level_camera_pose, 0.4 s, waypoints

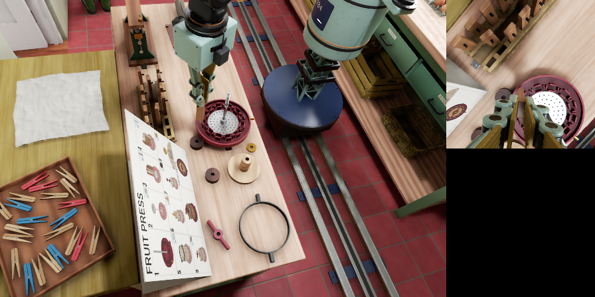R 4 632 524, -1 100 0, 67 1 74, 9. Camera 816, 9 87 49, 99 -11 0
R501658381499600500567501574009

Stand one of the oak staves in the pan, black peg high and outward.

R505661382500600500595500532000
